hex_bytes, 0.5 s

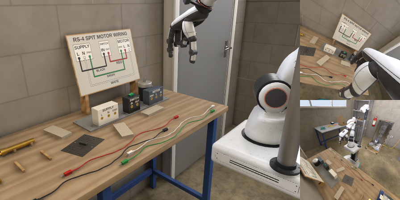R 121 200 1012, -3 100 -2, -55 0 84, 75, tips 22 1 177, 22 132 178, 9 62 106, -14 57 94, -30 55 85. Base. Camera 1407, 0 36 93, 100 1 0

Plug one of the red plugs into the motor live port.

7A08D08C67B08A3C7AB1D8008E57D47FA6D8760800800800800800800800800800800800800
